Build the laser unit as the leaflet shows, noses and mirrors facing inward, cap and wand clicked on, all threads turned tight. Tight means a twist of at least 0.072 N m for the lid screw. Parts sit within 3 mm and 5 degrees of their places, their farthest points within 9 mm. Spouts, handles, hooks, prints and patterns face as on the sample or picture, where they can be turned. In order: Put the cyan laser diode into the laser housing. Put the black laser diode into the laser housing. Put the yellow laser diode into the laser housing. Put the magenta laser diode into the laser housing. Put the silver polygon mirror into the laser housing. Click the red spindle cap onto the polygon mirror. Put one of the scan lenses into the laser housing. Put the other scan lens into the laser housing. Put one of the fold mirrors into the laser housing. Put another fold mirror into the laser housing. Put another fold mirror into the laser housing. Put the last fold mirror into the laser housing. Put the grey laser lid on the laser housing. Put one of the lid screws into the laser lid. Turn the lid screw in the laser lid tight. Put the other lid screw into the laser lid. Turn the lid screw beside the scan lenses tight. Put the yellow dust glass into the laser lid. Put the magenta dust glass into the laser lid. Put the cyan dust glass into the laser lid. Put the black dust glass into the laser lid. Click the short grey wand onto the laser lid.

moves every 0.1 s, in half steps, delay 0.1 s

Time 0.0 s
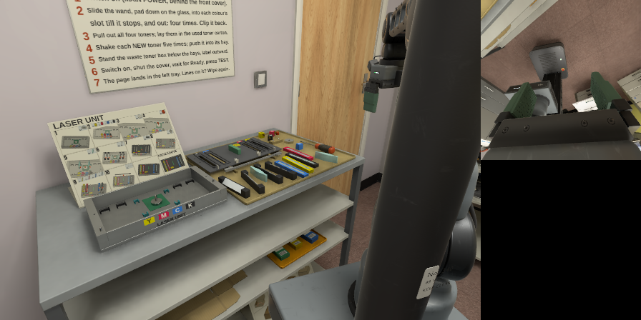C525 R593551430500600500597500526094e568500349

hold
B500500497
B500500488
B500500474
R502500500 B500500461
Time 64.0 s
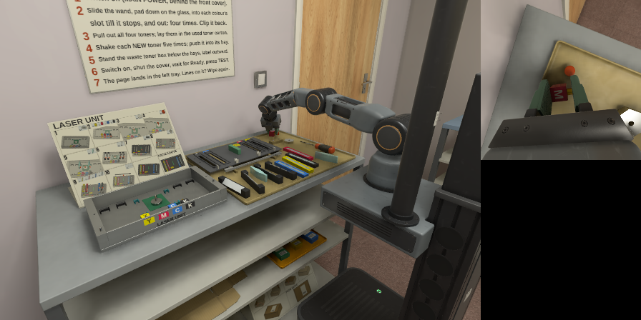C525 R536621604520586548592500462034e573562511

R496454486500494502500
R492442472500488500500
R481452444500476500500
R473470418498466500500
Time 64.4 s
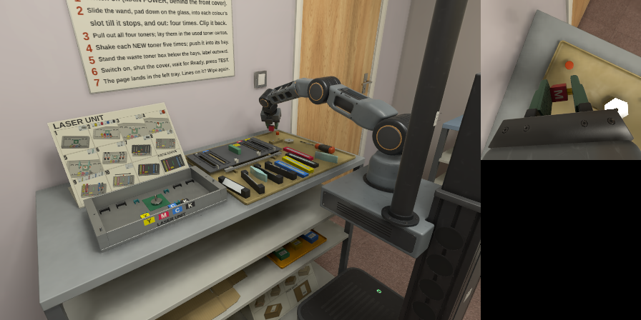C525 R534611598514586550596501471034e574545506

R468482400498460500500
R466488394498458498500
R464490391498458500500
R464490391498458500500
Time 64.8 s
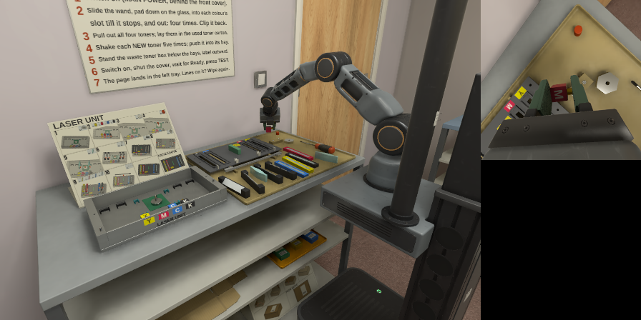C525 R527607575498586551600501502034e577525493

R466490390500456500500
R466490390500456500500
R464490391498456498500
R464490393498458498500
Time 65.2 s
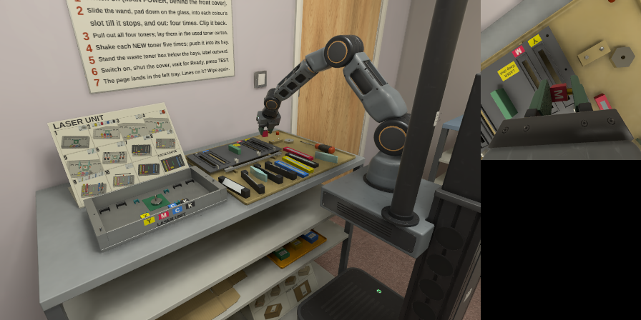C525 R519605551482586548594500534034e580514480

R464490391498456500500
R466488390498456500500
R466490392498456500500
R464490393500456500500
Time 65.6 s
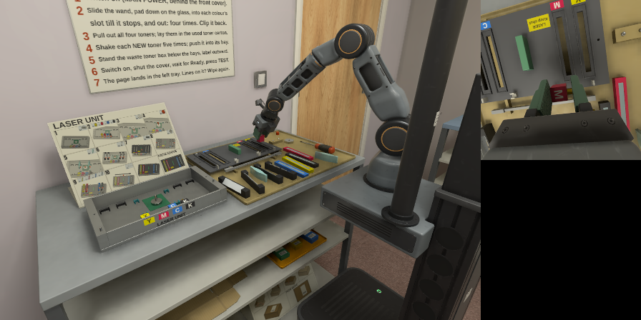C525 R512602527467586540578501563034e583508470

R464490389500456500500
R466490388498458500500
R466490392498458498500
R468490398500460500500
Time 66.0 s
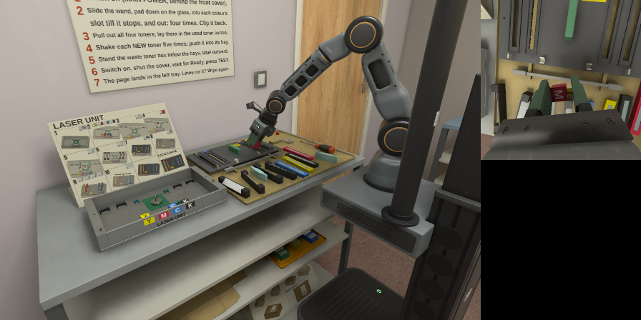C525 R505600504457586528554500584034e586504461

R475492422500468500500
R483496452498480500500
R490500478
R496500494500498500500
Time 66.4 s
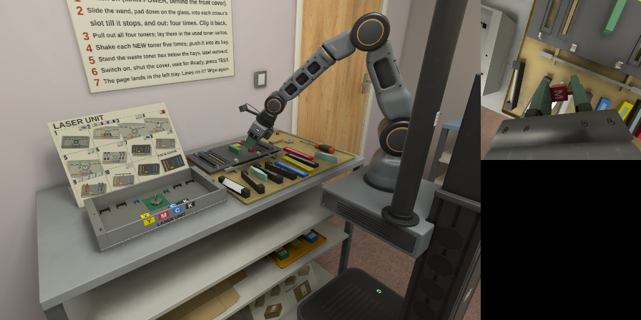C525 R501599492453586520540501592034e587503458

hold
hold
hold
B495500493
B485500480
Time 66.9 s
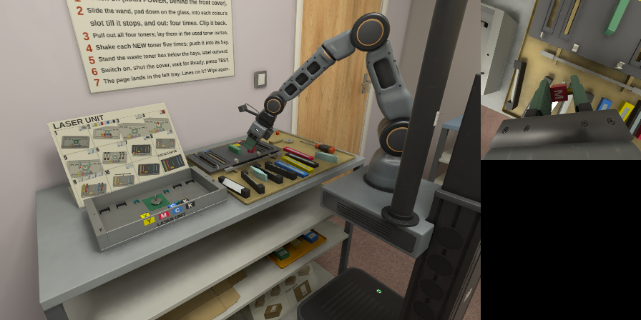C525 R501599492453586520540500592034e587503458

B474501463
R504498500 B465502449
B458502439
B452503433
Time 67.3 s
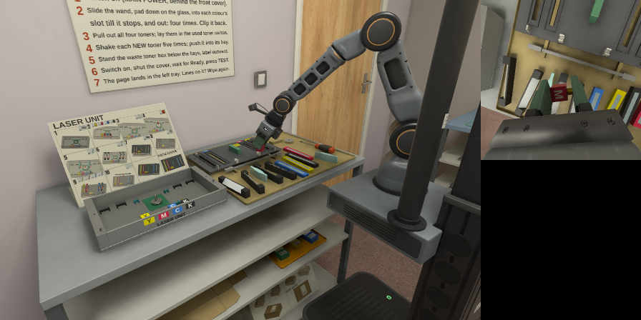C525 R516599496455586526551500586034e599503451

B449504429
B449504429
B451503434
B457503442
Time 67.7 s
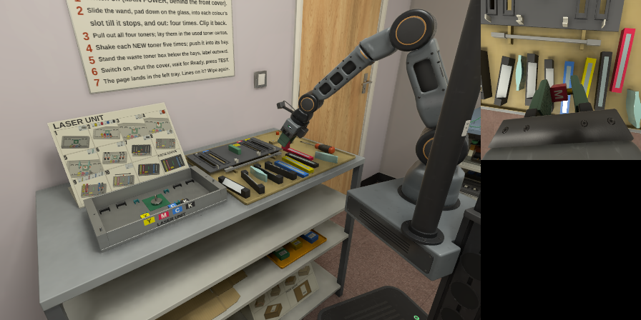C525 R542599498462586535568501574034e613503437

B464502450
B473502463
B484501480
R498500500 B494501495
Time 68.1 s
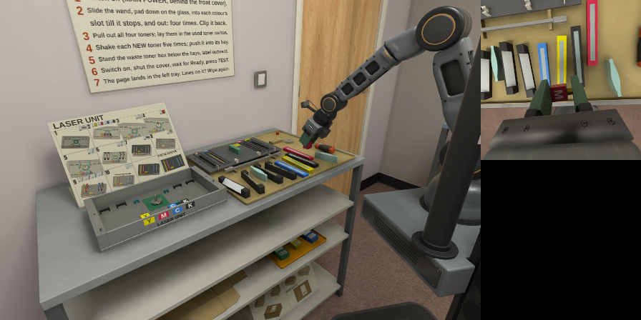C525 R559598497467586540577500563034e620503428

B500501508
R498500500 B501501518
B500501529
R498500498 B500501539
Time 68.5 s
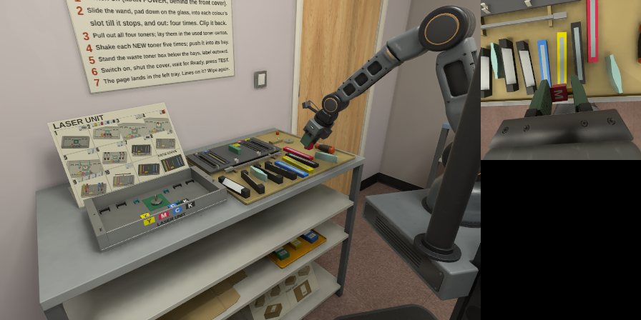C525 R556599494466586539575500566034e618503426

B500501549
B500501556
R500500498500498500500 B500501564
B500501570
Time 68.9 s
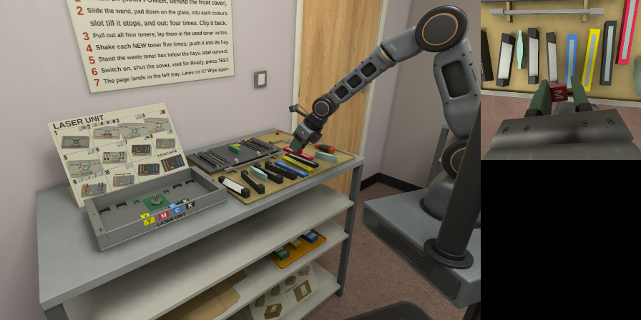C525 R540599479460586533564500577034e612504422

B500501575
R500498500 B500501578
B500501578
B499501578
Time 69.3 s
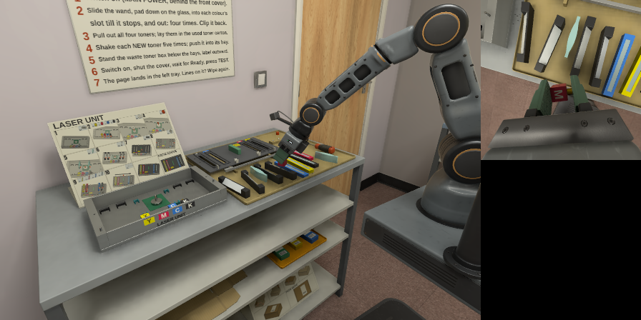C525 R523599453454586523545500590034e606503414

B499501577
B499501575
R500500500 B500501569
B500501562
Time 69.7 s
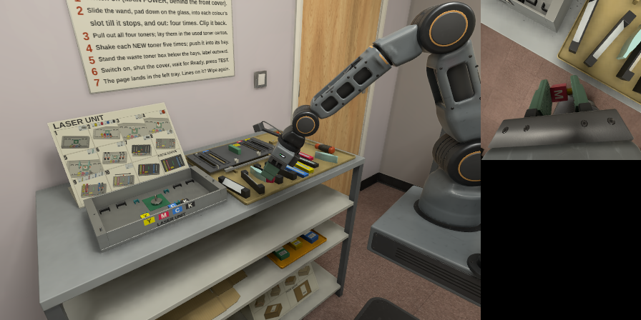C525 R511598424450586512523500597034e601503405

B499501555
B499501547
B499501537
R500500502 B499501526
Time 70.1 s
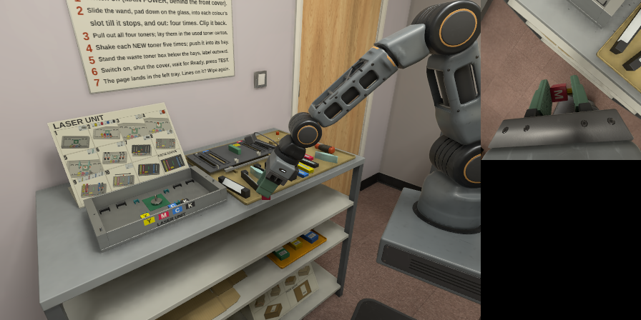C525 R507598403449586503507500600034e599503399

R500500502 B499501515
R500500504
hold
hold
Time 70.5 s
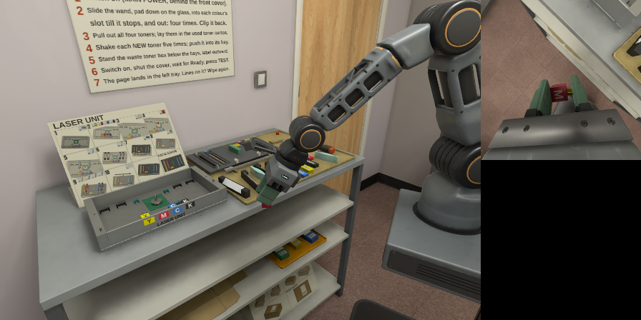C525 R507599398449586501503500600034e599504398

hold
hold
B502500498
B510500489
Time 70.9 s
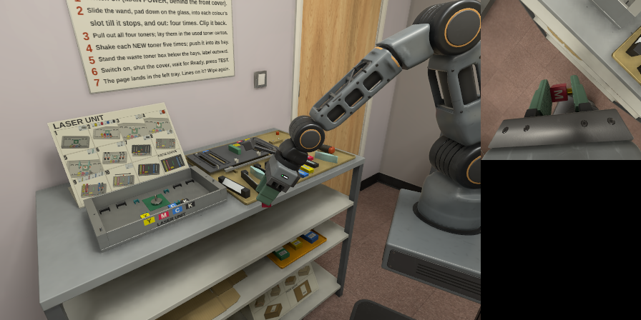C525 R507599398448586501503500600034e599504398

B524499472
R496502504 B538498450
R496502506 B550496433
B556495426
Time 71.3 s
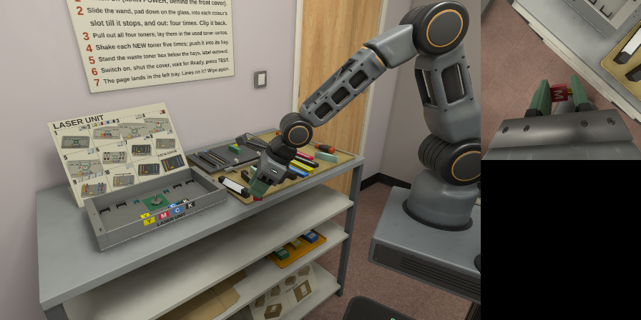C525 R498599416449586505511500599034e588504411

R502500502 B559494425
B557495430
B551495439
B541496451
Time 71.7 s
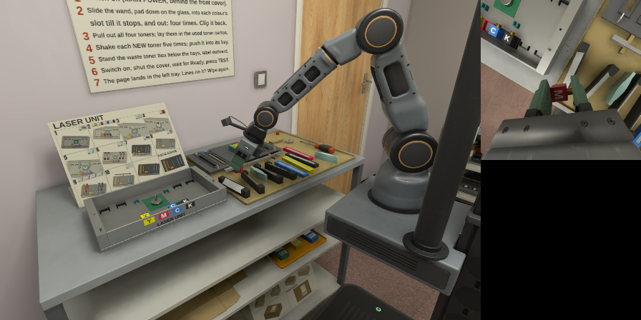C525 R487599460451586515531501595034e574504437

B527497468
R502496496 B513497488
R500498494
hold
